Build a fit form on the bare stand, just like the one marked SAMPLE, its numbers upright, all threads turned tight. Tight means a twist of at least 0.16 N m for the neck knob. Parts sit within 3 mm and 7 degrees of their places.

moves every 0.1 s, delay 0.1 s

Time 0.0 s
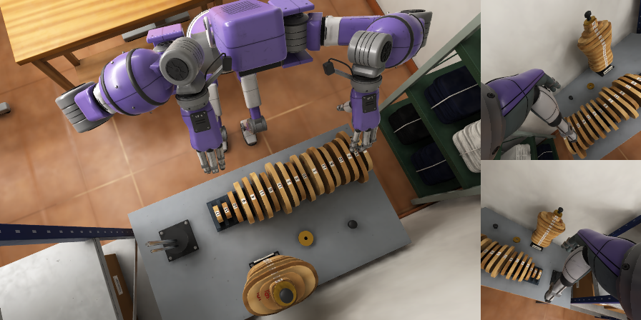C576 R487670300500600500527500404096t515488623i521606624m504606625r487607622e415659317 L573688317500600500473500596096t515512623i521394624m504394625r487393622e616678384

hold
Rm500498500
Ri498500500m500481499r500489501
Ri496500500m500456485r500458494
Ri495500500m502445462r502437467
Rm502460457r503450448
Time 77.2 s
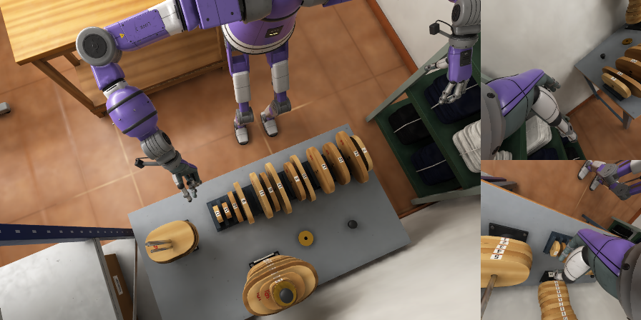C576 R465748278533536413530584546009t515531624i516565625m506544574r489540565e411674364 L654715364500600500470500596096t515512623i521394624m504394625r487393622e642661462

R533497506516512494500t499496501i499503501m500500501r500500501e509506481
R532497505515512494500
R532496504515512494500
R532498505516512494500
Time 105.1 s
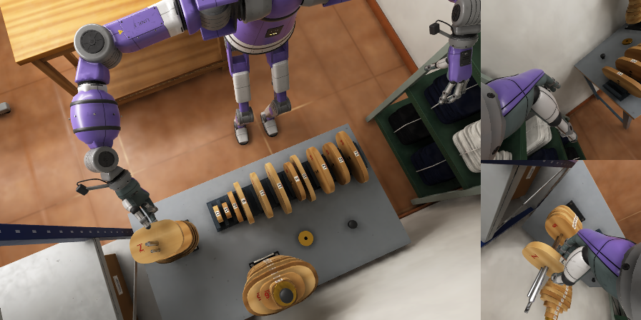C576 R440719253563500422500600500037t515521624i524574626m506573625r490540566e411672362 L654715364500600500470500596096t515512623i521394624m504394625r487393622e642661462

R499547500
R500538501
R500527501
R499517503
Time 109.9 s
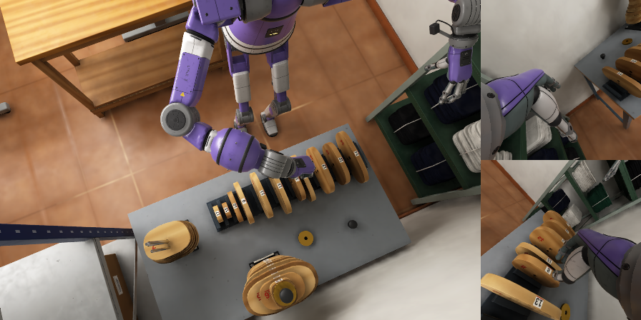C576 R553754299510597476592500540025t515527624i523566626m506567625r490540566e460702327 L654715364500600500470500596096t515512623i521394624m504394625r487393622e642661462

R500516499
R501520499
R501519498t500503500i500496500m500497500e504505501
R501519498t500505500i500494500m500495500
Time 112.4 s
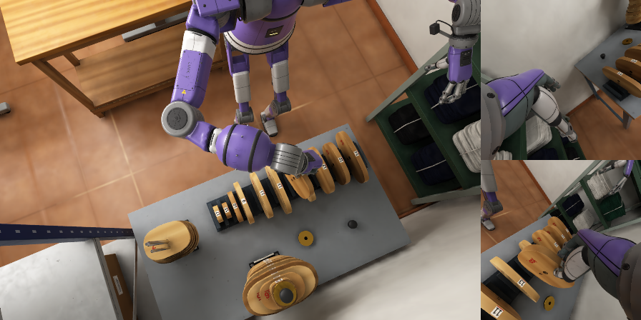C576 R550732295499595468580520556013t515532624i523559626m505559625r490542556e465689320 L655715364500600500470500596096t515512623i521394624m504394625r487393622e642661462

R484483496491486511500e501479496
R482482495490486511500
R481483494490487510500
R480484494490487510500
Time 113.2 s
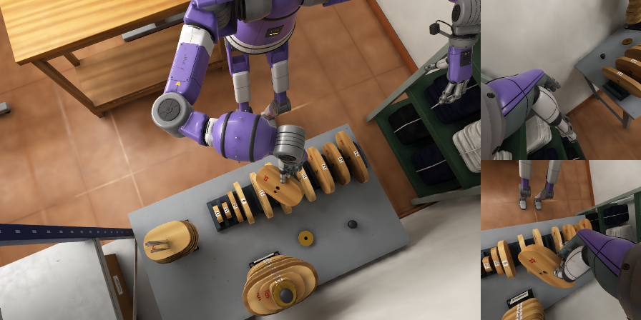C576 R535718289493579439543557569013t515532624i523559626m505559625r490542556e462675319 L654715364500600500470500596096t515512623i521394624m504394625r487393622e642661462

R474485492487486507500
R474485492487487506500
R473485491486486505500
R472485491486486505500
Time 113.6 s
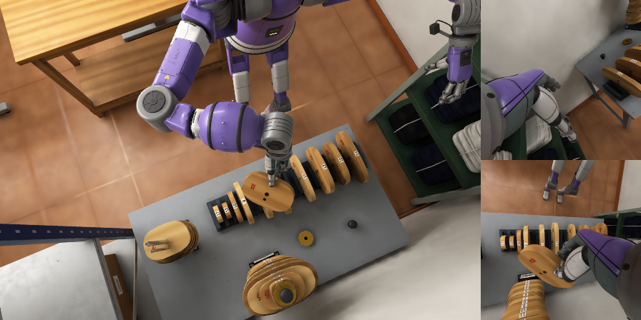C576 R525712286500566425524573564013t515532624i523559626m505559625r490542556e453671322 L654715364500600500470500596096t515512623i521394624m504394625r487393622e642661462

R471484491486487504500
R469483490486487503500
R467483490486486503500
R466482489486486502500
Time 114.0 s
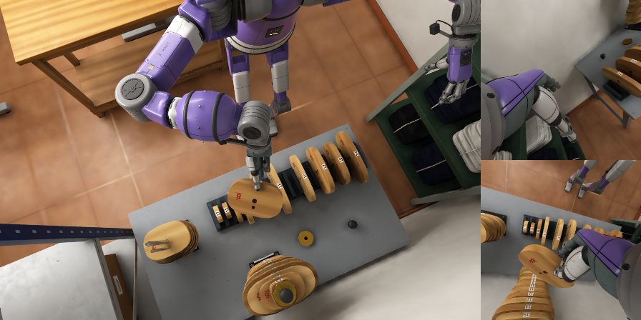C576 R513705281513550414508586551013t515532624i523559626m505559625r490542556e440670329 L655715364500600500470500596096t515512623i521394624m504394625r487393622e642661462

R464481488485486501500
R462480486485486500500
R459479485485486499500
R456479484486486499500
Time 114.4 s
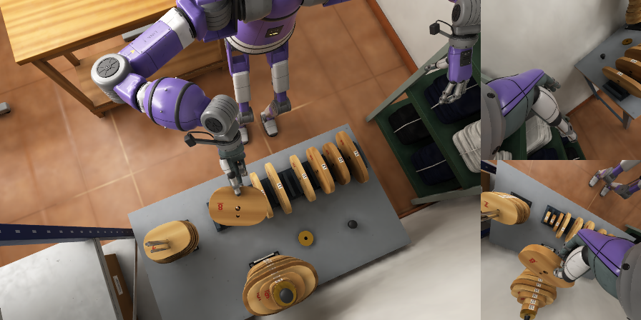C576 R499696275530532410498594533013t515532624i523560626m505559625r490542556e424669342 L654715364500600500470500596096t515512623i521394624m504394625r487393622e642661462

R452480482486487498500
R449481481487487498500
R447486480488488498500
R446489478489489497500
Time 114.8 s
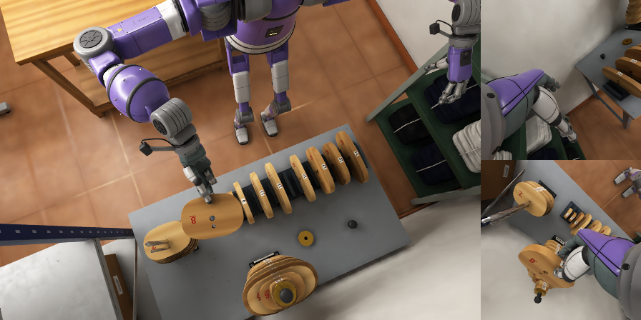C576 R481687268548514413497599514013t515532624i523560626m505559625r490542556e413668360 L654715364500600500470500596096t515512623i521394624m504394625r487393622e642661462

R445495477490491497500
R444499477491492498500
R446505478493494499500
R450507480495496499500
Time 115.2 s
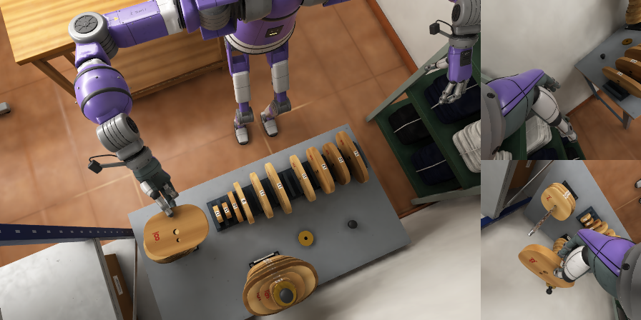C576 R459684259560500420500600500013t515532624i523560626m505559625r490542556e409668368 L654715364500600500470500596096t515512623i521394624m504394625r487393622e642661462

R461508484
R472507488
R487504494
hold
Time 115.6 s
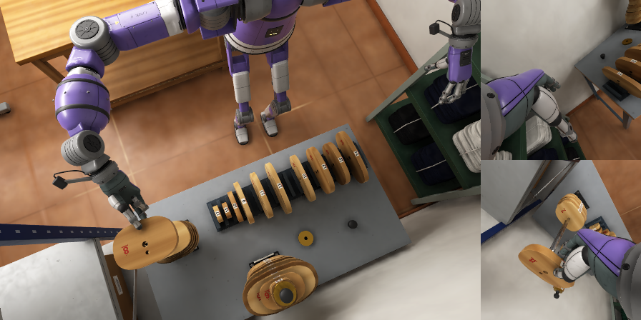C576 R442687251563496422502600496013t515532624i523560626m505559625r490542556e410669365 L654715364500600500470500596096t515512623i521394624m504394625r487393622e642661462

hold
Rt502524491m500489495r500501500
hold
R500503501502499502500
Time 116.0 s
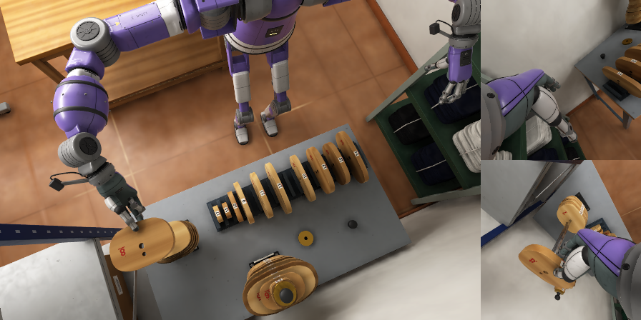C576 R441687251563496422501600496013t515532624i523559626m506559625r490543556e410669364 L654715364500600500470500596096t515512623i521394624m504394625r487393622e642661462

R499507502505498504500
R499512501
R499515500
R500517501
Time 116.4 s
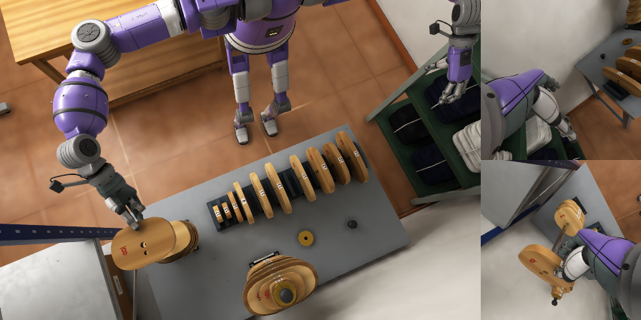C576 R440690251564502423498600500013t515532624i523559626m506559625r490543556e411669363 L654715364500600500470500596096t515512623i521394624m504394625r487393622e642661462

R499516501500500500500
R500517501
R500517500t501519494i499489496m500492496
R501514500t500506498i500496499m500497499
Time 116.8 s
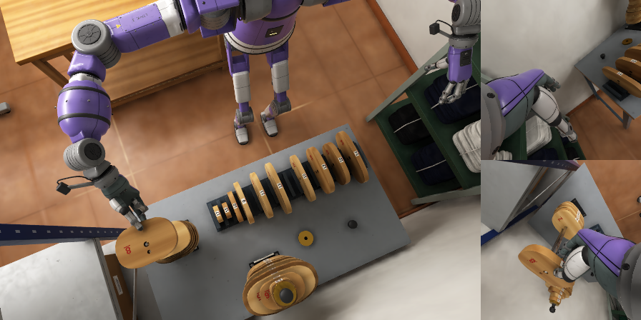C576 R440697252564502423498600501013t515532624i523559626m506559625r490543556e411670364 L654715364500600500470500596096t515512623i521394624m504394625r487393622e642661462

R500510500t500499500i500501500m500501500
R500505500t500499500i499502500
Rt500499500i499502500m500502500
Rt500498500i499502500m500502500
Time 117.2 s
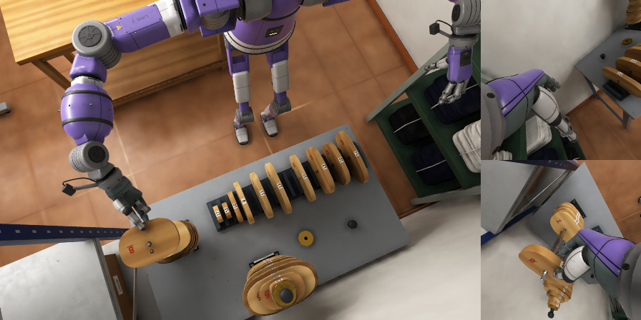C576 R440702252564502423498600501017t515530624i523561626m506561626r490543556e411670363 L654715364500600500470500596096t515512623i521394624m504394625r487393622e642661462

Rt500495500i500507500m500506500r500499501
Rt500491500i500512499m500512499r500499505
Rt500493500i501511499m500512499r500497507
R500506500i501504499m500509499r500498507
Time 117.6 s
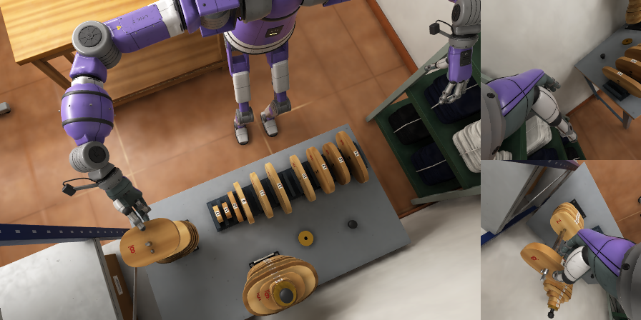C576 R440702252564502423498600501029t515525624i523569626m506568625r490542558e411670363 L654715364500600500470500596096t515512623i521394624m504394625r487393622e642661462

R500516500i501500500m500501500r500499505
R500529500500500499500i500498500m500497501
R500541500499500498500i500498500
R500547500i500498500
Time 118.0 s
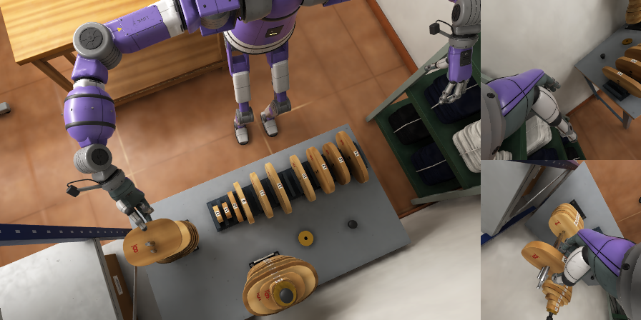C576 R440708252564502423498600501039t514521624i524574625m506575625r490540565e411671363 L654715364500600500470500596096t515512623i521394624m504394625r487393622e642661462

R500552500500500499500i500498500
R499546500
R500540501
R500529501
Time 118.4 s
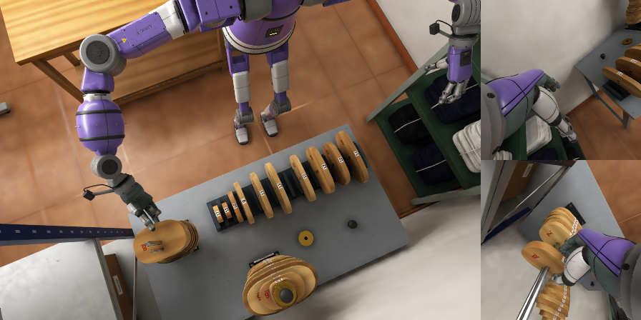C576 R440728251564500423500600500038t514521624i524573625m506573626r490540566e413676359 L654715364500600500470500596096t515512623i521394624m504394625r487393622e642661462

R499520502
R498512504
R497508507
R496506510
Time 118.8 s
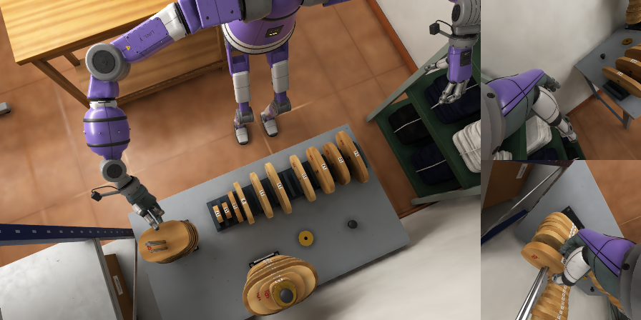C576 R440737252564500423500600500037t514521624i524573625m506572626r490540566e415679357 L654715364500600500470500596096t515512623i521394624m504394625r487393622e642661462

R495506511
R495505510
R496506510
R495504513501501500500
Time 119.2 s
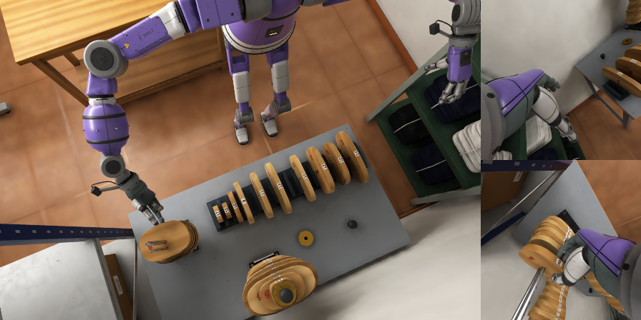C576 R438740256564500423500600500037t514521624i524573625m506573626r490540566e413679359 L654715364500600500470500596096t515512623i521394624m504394625r487393622e642661462

R495500518503502499500
R498496522506505497500t501505500m500495500
R505496525511508496500
R514498523514510495500
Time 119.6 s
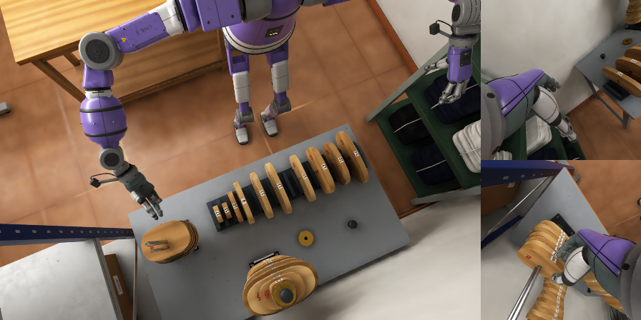C576 R436740263561502421502600504036t515522624i524572625m506572626r490540566e411675364 L654715364500600500470500596096t515512623i521394624m504394625r487393622e642661462

R522500517515511494500t500503500i500497500m500498499
R525502512515512493500t501510498i499492499m500495498r500500498
R526502509516512493500t500501500i500496500m500499500r500500501
R525501508516512494500t500506498i500497499m500497499r500499500
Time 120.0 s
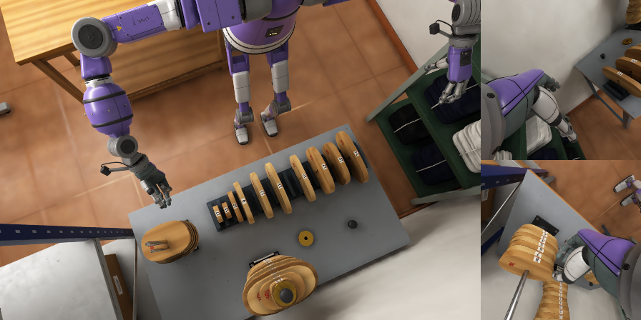C576 R443741271549515414512596524025t515528624i524569625m506566625r490541565e409669369 L655715364500600500470500596096t515512623i521394624m504394625r487393622e642661462

R525501508516512494500t499495501i500501501m500502501r500500501
R525502507515512494500
R525502506516512493500
R525502505516512493500m500501500
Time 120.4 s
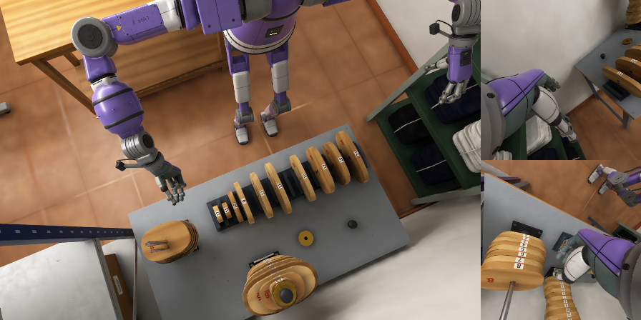C576 R453742274536531412525588541024t515528624i523567626m506566625r490540566e409670367 L654715364500600500470500596096t515512623i521394624m504394625r487393622e642661462

R525501505516512494500
R525501505516512494500
R525500504516512494500
R525501502515512494500
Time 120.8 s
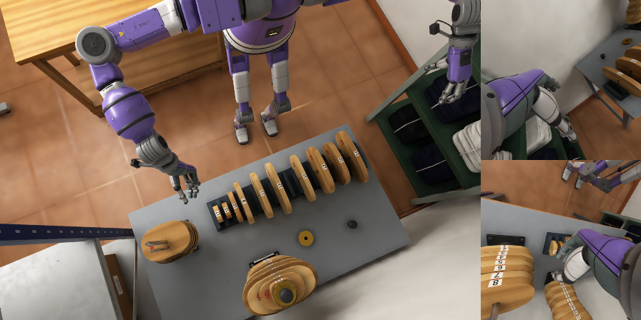C576 R463743277525548416540574554027t515526624i523567626m506567625r490540566e411674363 L654715364500600500470500596096t515512623i521394624m504394625r487393622e642661462

R525501501515512494500e509510483
R525501501516512493500
R525500501515512493500
R524502501515512494500
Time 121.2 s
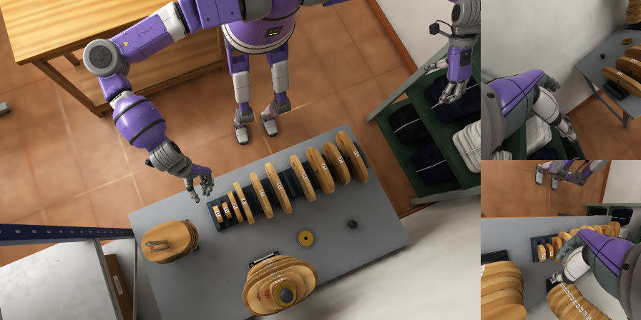C576 R473744278516564425555557560027t515526624i523567626m506567625r490540566e415678356 L654715364500600500470500596096t515512623i521394624m504394625r487393622e642661462

R524501500515512494500
R525500499516512494500
R526501498516512494500
R526501497515512494500
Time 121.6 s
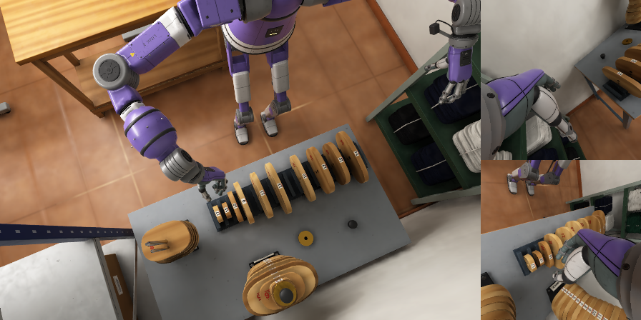C576 R483745279510578438570539560027t515526624i523567626m506567625r490540566e420683349 L654715364500600500470500596096t515512623i521394624m504394625r487393622e642661462

R526502497515512494500
R525502498515511494500
R527504498515511493500
R526506497515511494500
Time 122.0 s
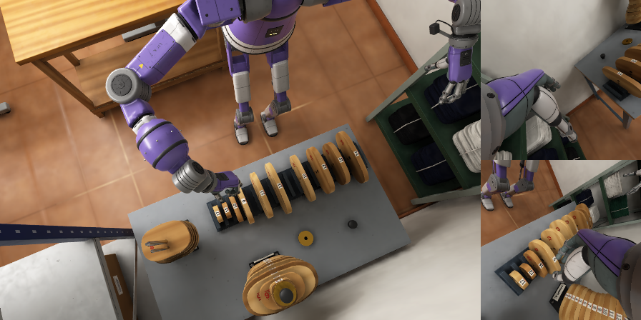C576 R494746279508589456582519554027t515526624i523567626m506567625r490540566e428688341 L654715364500600500470500596096t515512623i521394624m504394625r487393622e642661462

R525508497515512494500
R521511497512510495500
R514514497508506497500
R507512497503503498500
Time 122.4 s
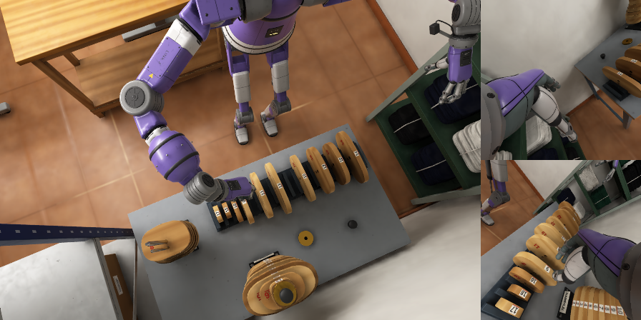C576 R504749278510596474590502543027t515526624i523567626m506567625r490540566e436692336 L655715364500600500470500596096t515512623i521394624m504394625r487393622e642661462

R502507499501501499500
R500502500
hold
hold
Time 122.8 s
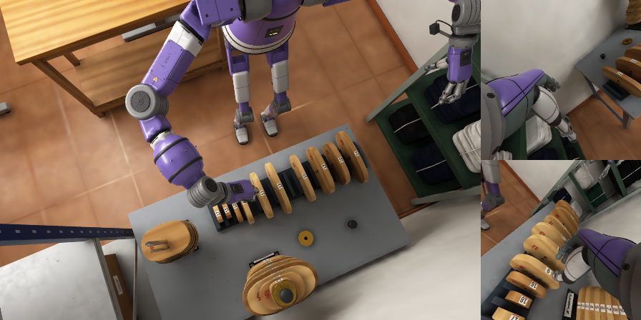C576 R506753278511597477591500541027t515526624i523567626m506567625r490540566e438694335 L654715364500600500470500596096t515512623i521394624m504394625r487393622e642661462

R500508499
R499516499
R500520499
R501519499t500503500i500495499m500497500
R502519498t500505500i500493499m500495500
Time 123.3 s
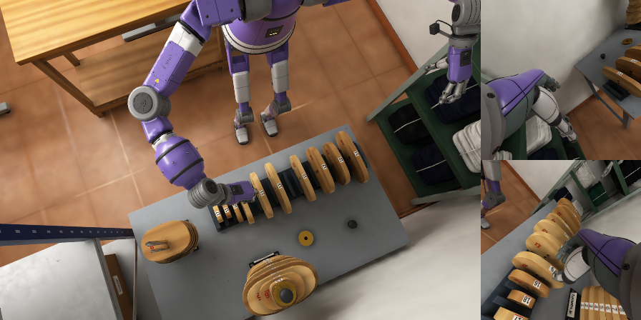C576 R505758277511597477591500540027t515526624i523567626m506567625r490540566e440696335 L654715364500600500470500596096t515512623i521394624m504394625r487393622e642661462

R501519497t500505500
R501517498t500505500i500496500m500495500
R500514499t500499500i500501500m500495500
R500510498m500495500
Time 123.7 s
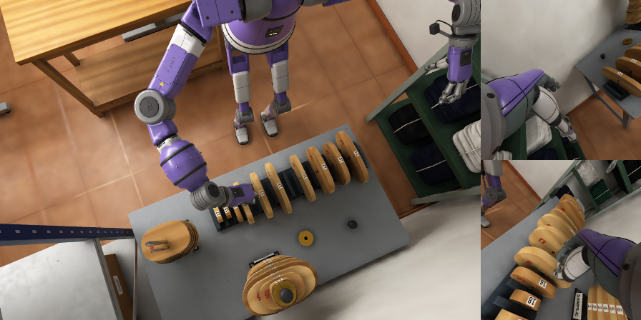C576 R506766277511597477591500541016t515531625i524561625m506562625r490540566e443700334 L654715364500600500470500596096t515512623i521394624m504394625r487393622e642661462

R501507499t501510497i500496499m500497498r500500499
R500504499t502521493i499491497m500494496r500500497
Rt503528490i498488496m499491495
Rt503525491m499489495r500500497
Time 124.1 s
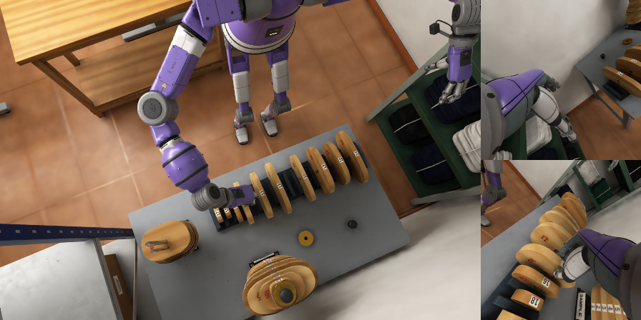C576 R506768276511597477591500541014t515532624i524560625m506560625r490540565e444701334 L654715364500600500470500596096t515512623i521394624m504394625r487393622e642661462

R500500500t503524491r500500497
R500492500
R500480500r500501497
R501463499
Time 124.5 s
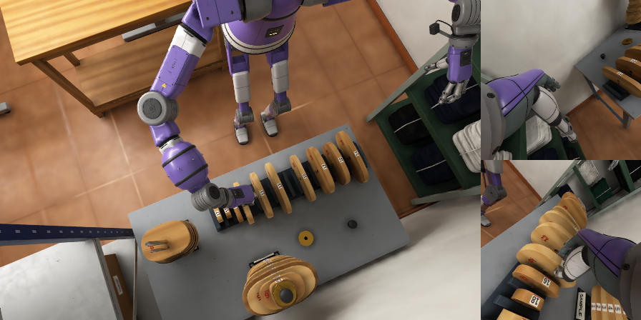C576 R506768276511597477591500541013t515533624i523561625m506560625r490540561e444701334 L654715364500600500470500596096t515512623i521394624m504394625r487393622e642661462

R501450500
R500444500499499501500i498488496r500501497
R500445500499498502500
R500457500498494506500
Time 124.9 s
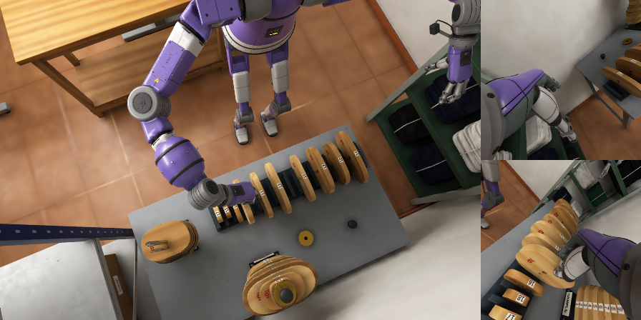C576 R506749276510596476591501541013t515533624i523561625m506560625r490542558e439693334 L654715364500600500470500596096t515512623i521394624m504394625r487393622e642661462

R500470500495489510500
R499479500493486512500
R498482500493486513500
R497485500492486512500e506484492
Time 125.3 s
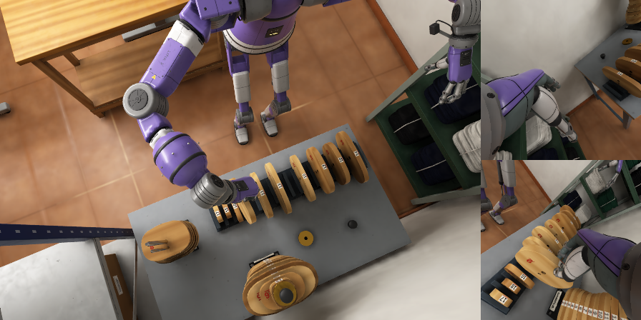C576 R506735276502595470584514552013t515533624i523561625m506560625r490542556e440686331 L655715364500600500470500596096t515512623i521394624m504394625r487393622e642661462

R497485500491485512500e504486494
R495484500491486512500e502488497
R494484500490486511500
R493483499490486510500
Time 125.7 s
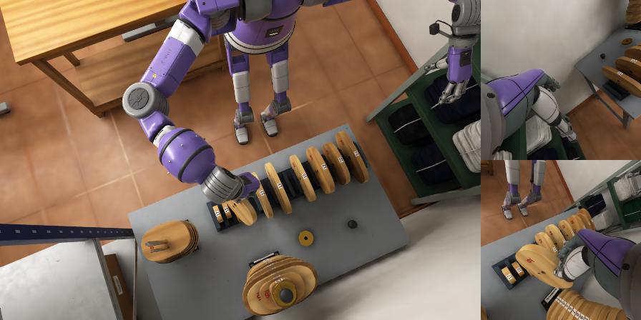C576 R504729275494590458568535565013t515533624i523561625m506560625r490542556e442681328 L654715364500600500470500596096t515512623i521394624m504394625r487393622e642661462

R492484500489486510500t501523491i499487495r500501500
R491483500488486509500
R490483499488486508500
R489483499488486508500
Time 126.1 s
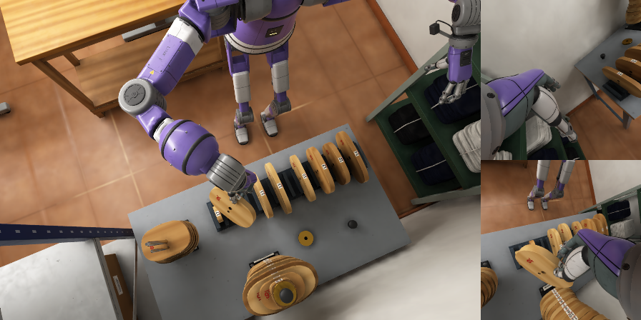C576 R501721274492581442548554569013t515533624i523560625m506560625r490543556e440677329 L654715364500600500470500596096t515512623i521394624m504394625r487393622e642661462

R490483499488486508500
R489484499487486507500
R488483498486486506500
R486483498486487505500
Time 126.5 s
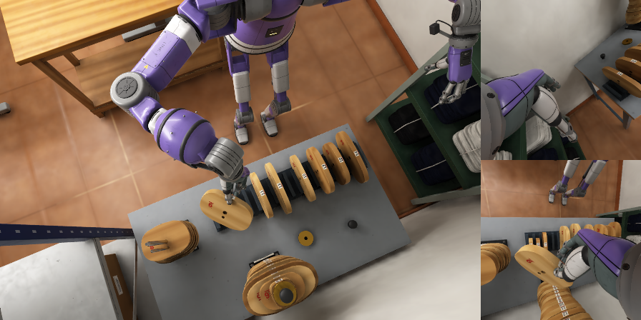C576 R496714273497569428527570566013t515533624i523560625m506560625r490543556e436674332 L654715364500600500470500596096t515512623i521394624m504394625r487393622e642661462

R486483498487486504500
R485482497486486503500
R484481496486486503500
R483481496485486502500
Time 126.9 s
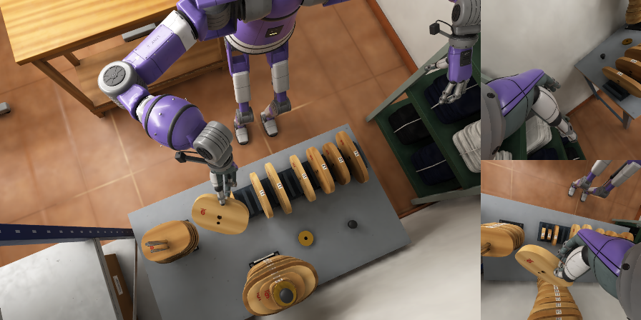C576 R491706271510553416511583554013t515533624i523560625m506560625r490543556e428672338 L654715364500600500470500596096t515512623i521394624m504394625r487393622e642661462

R482480496485486502500
R480480495485486501500
R478480494485486500500
R474480492485486499500
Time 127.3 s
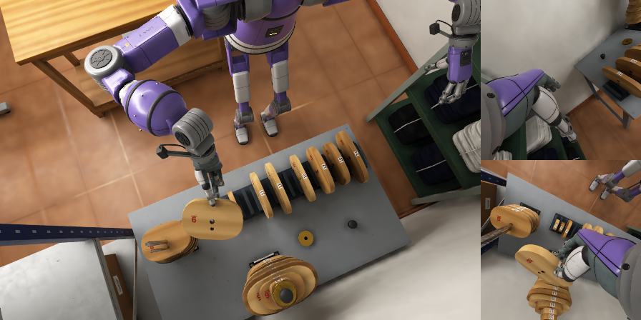C576 R484698269526535410500593537013t515533624i523560625m506560625r490543556e420671348 L654715364500600500470500596096t515512623i521394624m504394625r487393622e642661462

R471480491486486498500
R466481488486486498500
R461484486485486497500
R454487483486486497500
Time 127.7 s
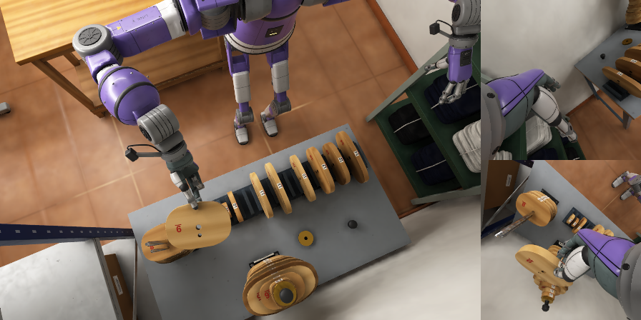C576 R473689265545517412497599517013t515533624i523560625m506560625r490543556e412668361 L654715364500600500470500596096t515512623i521394624m504394625r487393622e642661462

R447492480487487496500
R445498478489490497500
R447504479492493498500
R460506483
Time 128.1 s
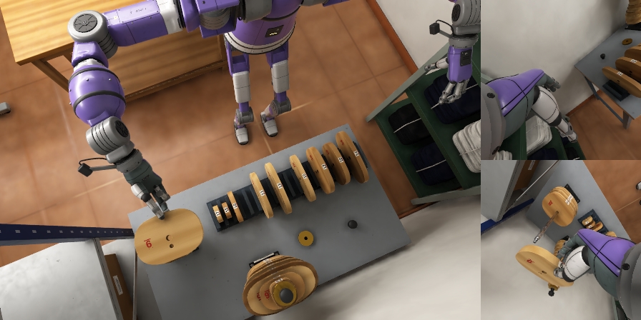C576 R453685257560499420501600499013t515533624i523560625m506560625r490543556e409667368 L654715364500600500470500596096t515512623i521394624m504394625r487393622e642661462

R473507488498499500500
R486504494
hold
hold
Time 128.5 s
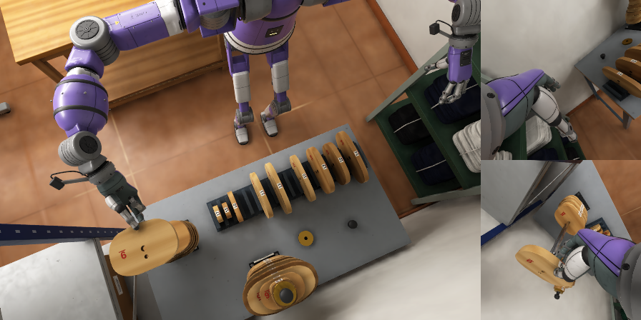C576 R440687252563495422502600495013t515533624i523560625m506560625r490543556e410668365 L654715364500600500470500596096t515512623i521394624m504394625r487393622e642661462

hold
R499503504502500499500
R497507507504500498500
R497513506504500498500
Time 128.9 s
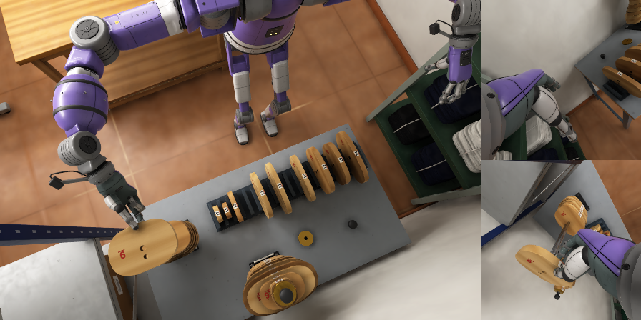C576 R440688252563496422502600496013t515533624i523560625m506560625r490543556e410668366 L654715364500600500470500596096t515512623i521394624m504394625r487393622e642661462

R499516503
R501517500
R501517500
R500517500
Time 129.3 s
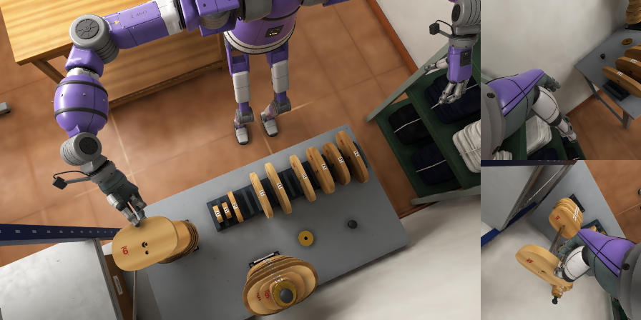C576 R439694254563498422504600500013t515533624i523560625m506560625r490543556e410668366 L654715364500600500470500596096t515512623i521394624m504394625r487393622e642661462

R500517500t501518494i499491497m500492497
R500514500t500506498i500497499m500497499
R500510500t500499500i500501500m500501500
R500505500t500499500i500502500
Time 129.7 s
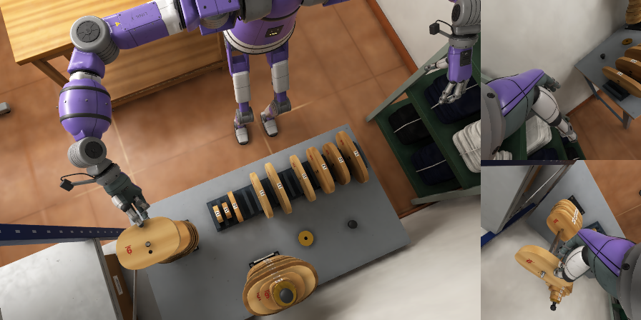C576 R439701254563498422504600500014t515532624i524560625m506561625r490543556e410669366 L654715364500600500470500596096t515512623i521394624m504394625r487393622e642661462

Rt500499500i500502500m500502500
Rt500498500i500502500m500502500
R500500500t500495500i500505500m500506500r500499501
Rt500491500i499510500m500511500r500499505
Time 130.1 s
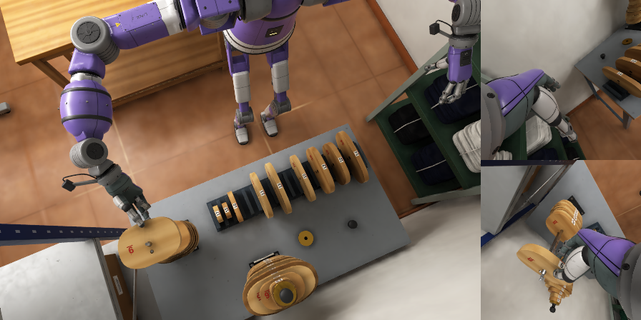C576 R439702254563498422504600500019t514530624i524563625m506563625r490543556e410669366 L654715364500600500470500596096t515512623i521394624m504394625r487393622e642661462

Ri499511500r500497507
R500508500i499509500m500504500r500498507
R500519500500500501500i500504500r500499505
R500535500500500502500i501498500
